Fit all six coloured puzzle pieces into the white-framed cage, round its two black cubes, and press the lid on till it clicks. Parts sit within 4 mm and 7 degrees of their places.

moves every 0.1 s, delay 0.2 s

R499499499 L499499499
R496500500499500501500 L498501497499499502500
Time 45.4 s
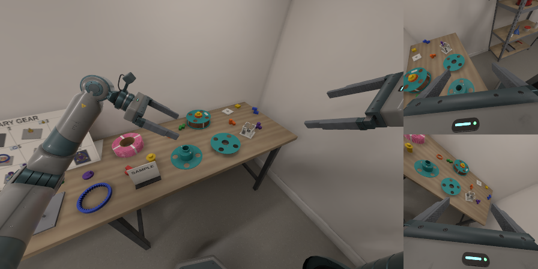C540 R593556343472560575568457560128e664548235 L477581355580559508513496401128e377594302 E491541

R490502502498499503500 L496503493498497505500
R479506507496498507500 L492507486494494511500
R466510513493497511500 L487512477491490518500
R450515520489496516500 L479518469486485524500
R437520527486495521500 L471523464484480530500
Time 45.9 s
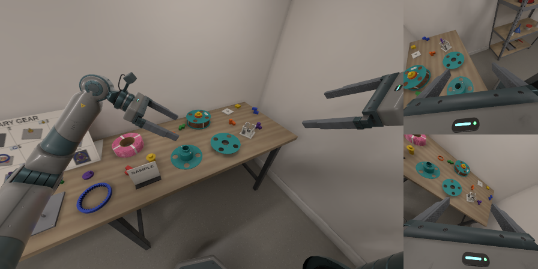C540 R590557345469561573569462562128e665549240 L476582353576565509516494402128e375590302 E491541

R427524530484494523500 L459526465483473531500
R422527530483495523500 L448526470485468530500
R421529527482496521500 L436526479490462525500e467462480
R420532524482498518500 L428525489495458520500e461469470
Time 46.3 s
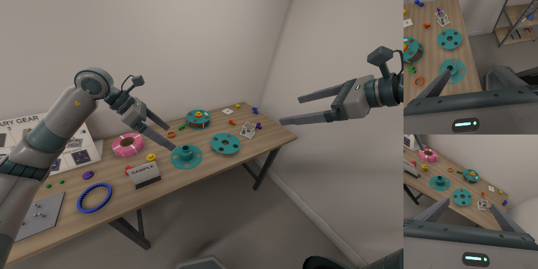C540 R572564353452562561571486569128e663551261 L467589343551585510541487410128e370579302 E491541

R422536522482499514500 L426521504503456512500
R424539522484501510500e465523578 L429516519512457504500
R430543523488504504500 L440507534522463496500
R439546526494509497500 L453497545529470491500
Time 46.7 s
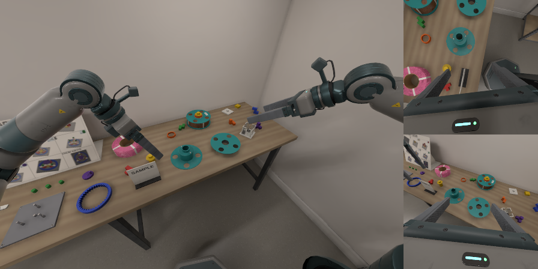C540 R548574362438563548569514571128e655558286 L446597340525594523577495437128e358572292 E491541

R453542527502512491500 L466487547532478488500e476527455
R469533528510514488500 L477482543531486488500e484529462
R484521525514513489500 L486482534526492490500e490527470
R493510520514510491500 L492485524520495493500e494520479
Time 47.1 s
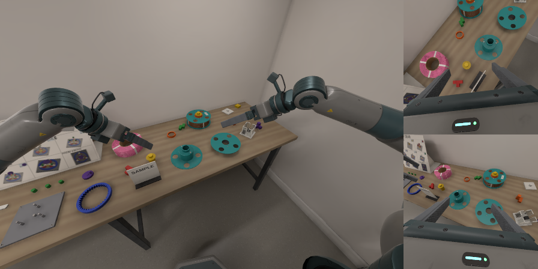C540 R530588370444567548575517564128e642564307 L432596354521581555593501465128e350578278 E491541

R498503512510506494500 L496489514513497496500e496512487
L499494507
hold
R500499500501501500500
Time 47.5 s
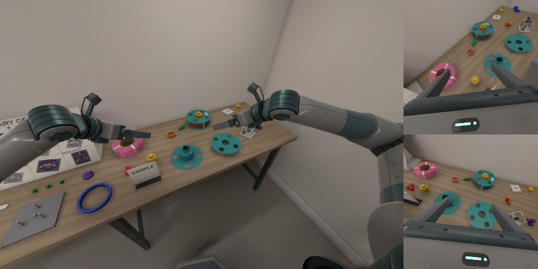C540 R527592376456565562582501557128e637566313 L429593362523566572595500470128e348583272 E491541

hold
R500499499
hold
hold
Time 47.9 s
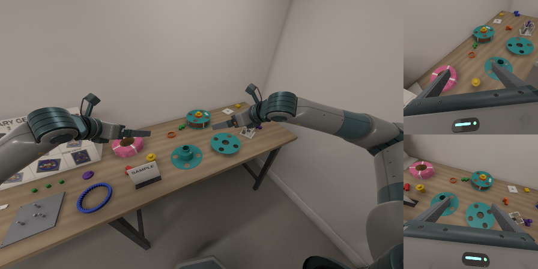C540 R527592377457564563583500556128e636567313 L429592362523565573596500470128e348583272 E491541

hold
R501498498
L500498498
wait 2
L500499499
hold
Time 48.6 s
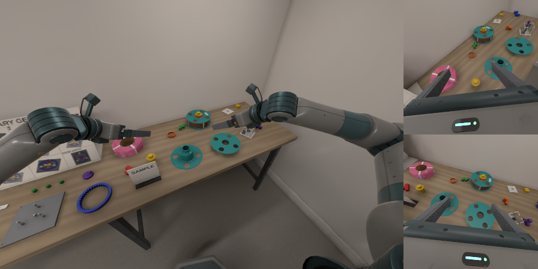C540 R528592377457564563583500556128e637566313 L429592362523565573595500470128e348583272 E491541

hold
B500499500
B503494502
B509485505
B516474508
L504500502500500500500 B522464511
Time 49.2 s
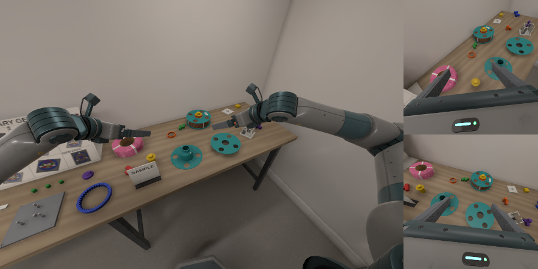C540 R528591377457564563583500556128e638567315 L429592362523564573595500470128e350583273 E491541

B527456514
B531450516
B534445517
B535443518
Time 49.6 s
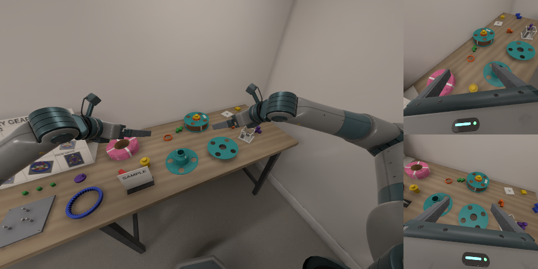C540 R528592377457564563583500556128e639567316 L430592362523565573595500470128e351583274 E491541

B536442519
B535443519
B533445518
B530451516
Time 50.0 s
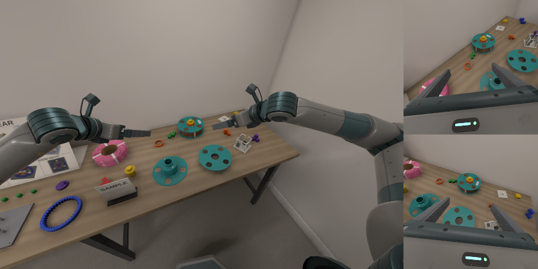C540 R527592377457564563583500556128e639567316 L429592362523564573595500470128e350583273 E491541

B526458513
B521466510
B515475508
B509485505
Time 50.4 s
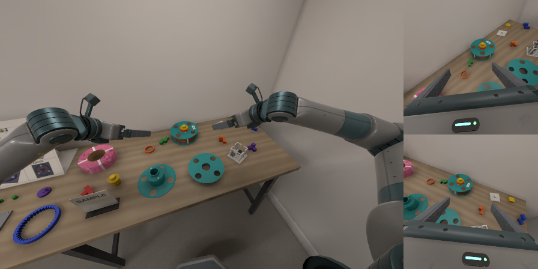C540 R527592376457564563583500556128e637566314 L429592362523565573596500470128e348583272 E491541

hold
hold
hold
hold
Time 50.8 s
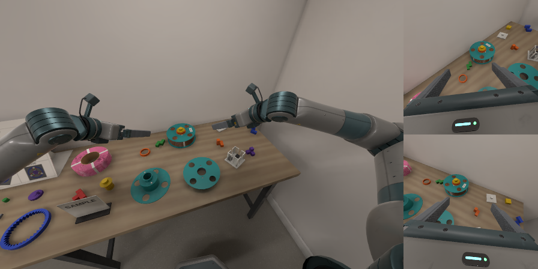C540 R527592376457564563583500556128e636566312 L429592362523565573596500470128e347583271 E491541

hold
hold
hold
hold
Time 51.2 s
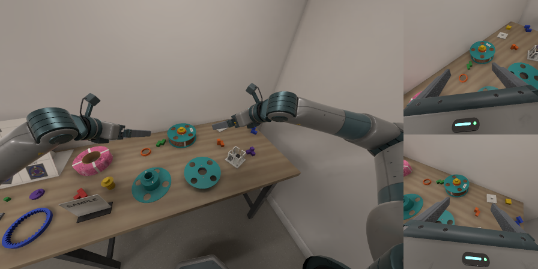C540 R528592377457564563583500556128e637566313 L429592362523564573595500470128e348583272 E491541

hold
E510501
E527502
E539502
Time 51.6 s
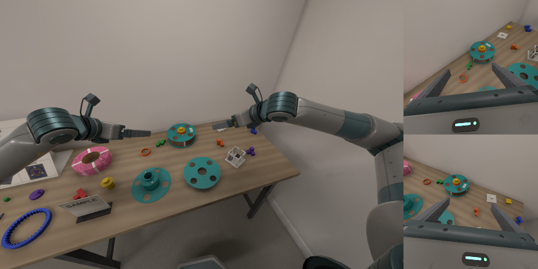C540 R528592377457564563583500556128e637566313 L429592362523564573595500470128e348583272 E491541

E536502
hold
hold
hold
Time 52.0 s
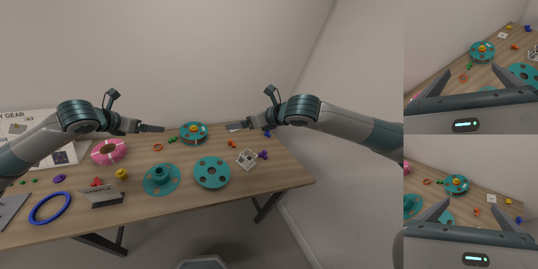C541 R547592372466564569590500544128e647566293 L448592370532564569591500458128e355583292 E499541

hold
hold
hold
R495501501500501500460 L494499499
R489504503500503500460 L485499499
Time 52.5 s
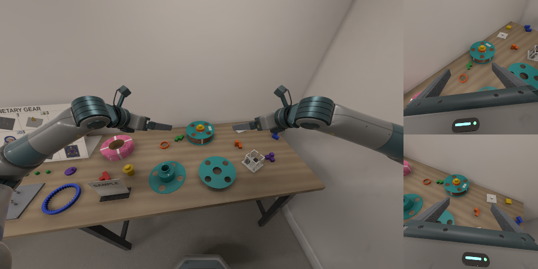C541 R551592370467564569591500542128e648566290 L451592371534564568590500456128e357583296 E500541

R476511508501506500460 L468499499
R463516513501510500460 L451499499
R449523518501513500472 L435500499
R439526521501516500500e425528567 L424499499
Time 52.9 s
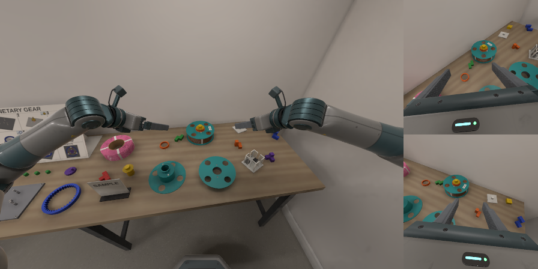C541 R545594373471564571593500538048e643569297 L444592372534565568590500456128e351581289 E500541

R433529523501518500500e414528567 L418499499
R431529524502519500500 L418498499
R431529524502519500500 L426498499
R431529523502519500500e400517546 L437498498
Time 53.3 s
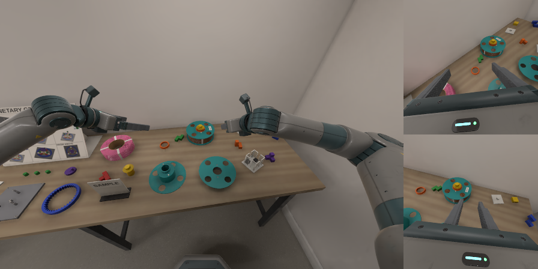C541 R527603380484564575598500521045e620578317 L421592372534565568589500455128e340573268 E500541

R430529523502519500500e402495542 L454498499
R431529523502519500500e403473538 L468497499
R431528524502519500500e399457533 L483498499
R432528524502519500500e394451525
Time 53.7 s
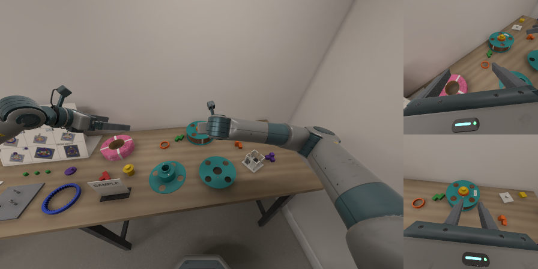C541 R505613388499563578600500501045e590579332 L404592372534564568589500455128e336565256 E500541

R432527524502518500500e389453515
R434527524502518500500e389472503
R436529523502518500500e393496491
R441532521502516501500
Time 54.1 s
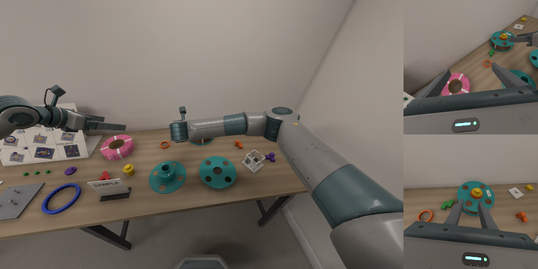C541 R484622396516561577598499481045e557566338 L402592372534564568590500456128e335564254 E500541

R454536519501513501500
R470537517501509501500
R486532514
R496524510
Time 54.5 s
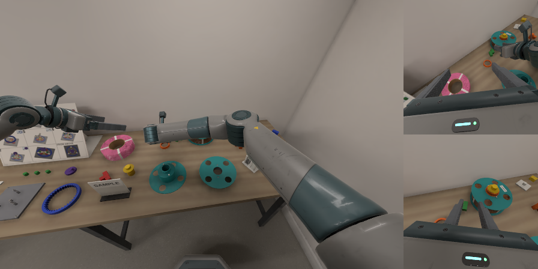C541 R468633403528560575594499465045e530572333 L402592372534564568590500456128e336565255 E500541

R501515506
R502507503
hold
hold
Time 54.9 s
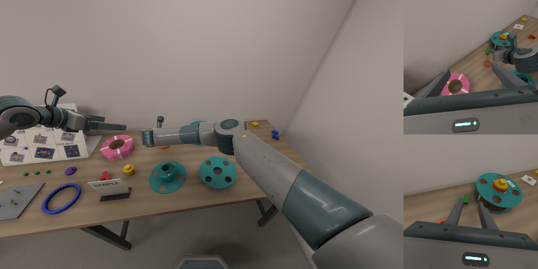C541 R466639405529560575593500464045e525576331 L402592372534564568590500456128e336565255 E500541

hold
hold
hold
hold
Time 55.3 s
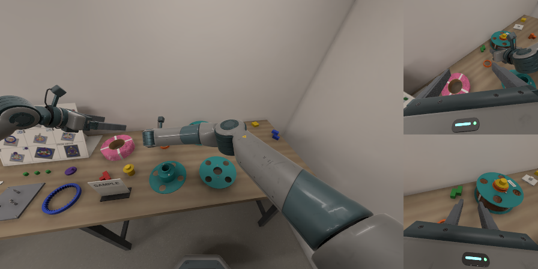C541 R466639406529560575593500464045e526576331 L402592372534564568590500456128e336565255 E500541

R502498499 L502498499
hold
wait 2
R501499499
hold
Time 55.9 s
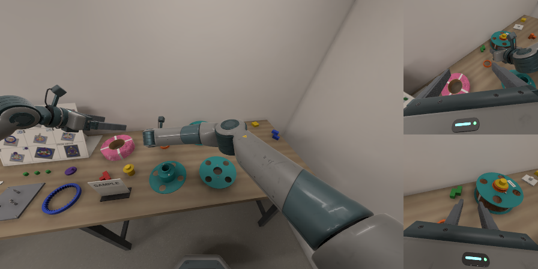C541 R467639406529560575593500464045e526576331 L402592372534564568590500456128e336565255 E500541

hold
R502494498 L506502503499500500460
R505487498 L511507508498500501460
R512475497 L522515519497499502460
R522466495 L532523529495499503477e521531555
R538462492 L543531539493498503500
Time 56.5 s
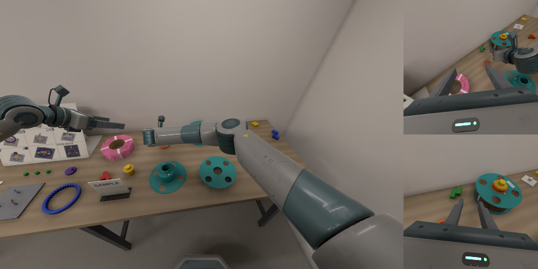C541 R468637405529560575593500464045e528574332 L405594374534566567590500456076e337568259 E500541

R554465489e555464517 L550536546492498504500
R567473487e563464516 L555540550492497504500
R574479485e570469512 L556541551491497505500
R575483484e571477508 L556542551491497505500
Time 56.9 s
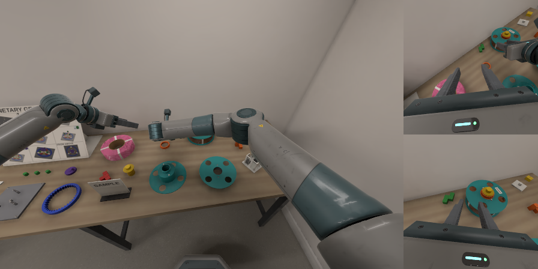C541 R481626403528560575593500465045e543565337 L418605387530572562590499457065e348579281 E500541

R572483484e569481503 L556540552491498505500e564524572
R563482486 L556541551491498505500
R553482488 L556540551492498505500
R539485490 L555541550492498505500
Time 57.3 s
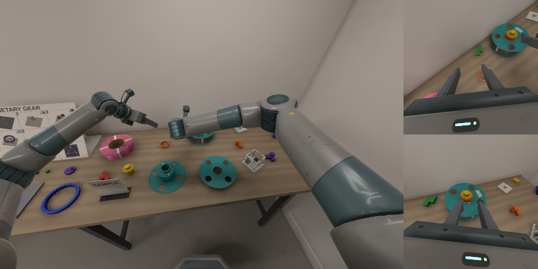C541 R502620398528560575594501465045e565557338 L435617403525579555591499459065e366587303 E500541

R527489493 L553541549492497505500
L545541542493498504500
L535539534495498503500
L521533522
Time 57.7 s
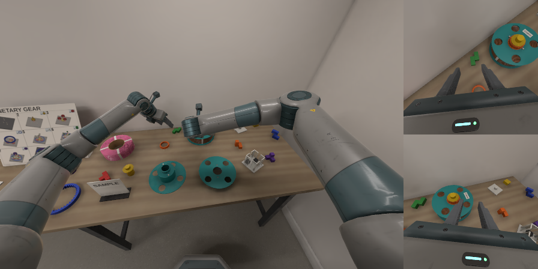C541 R512617396528560575593500464045e574554337 L451630419520585548592500461065e387590319 E500541

L511525513
R501498498 L503516505
hold
L500503500
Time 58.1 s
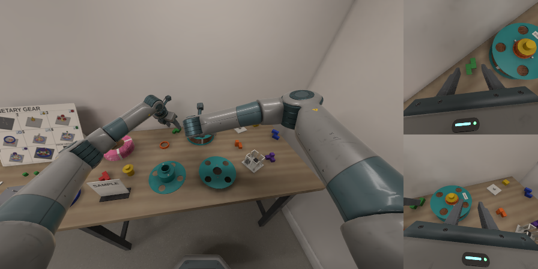C541 R512617395529560575593500464045e575554337 L457639424519587546593500462065e397592323 E500541

hold
hold
hold
hold
hold
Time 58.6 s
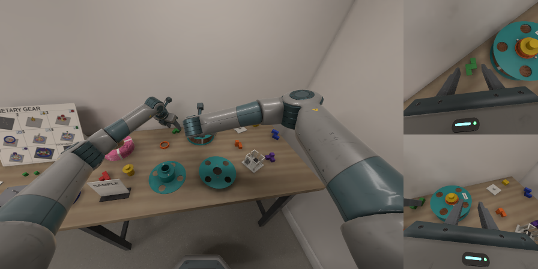C541 R512617395529560575593500464045e575554337 L457641425519587546593500462065e397593323 E500541

hold
L500498499
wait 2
L502504502500500500488
L503510505
L505517509
L507521511
L506520510
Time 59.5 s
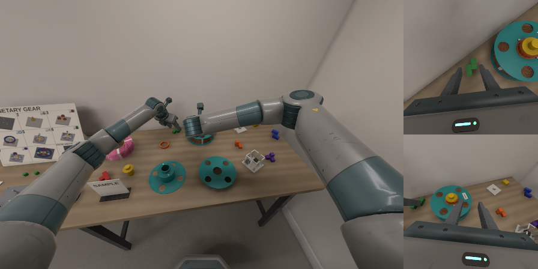C541 R512617395529560575593500464045e575554337 L457643426519587546593500462053e399593324 E500541

L505516508
R501499499 L503509505
hold
hold
